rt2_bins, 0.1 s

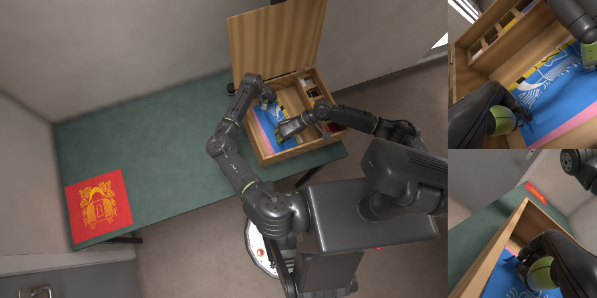R 378 75 49, -4 21 -98, -23 95 22, 0, tips 18 48 120, 22 59 125, 5 38 120, -12 48 122, -28 49 109. L 549 124 48, -5 20 -98, -20 96 21, 0, tips 13 -52 122, 22 -48 125, 2 -48 126, -12 -47 121, -28 -49 109. Base. Camera -19 337 1194, 32 -1 -95, -12 -99 -3

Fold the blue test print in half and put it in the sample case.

0 128 128 126 125 127 128 255 128 128 128 128 128 128 128 128 128 128 128 128 128 128 128 128 128 127 126 126 128 255 128 128 128 128 128 128 128 128 128 128 128 128 128 128 128 128 128 128
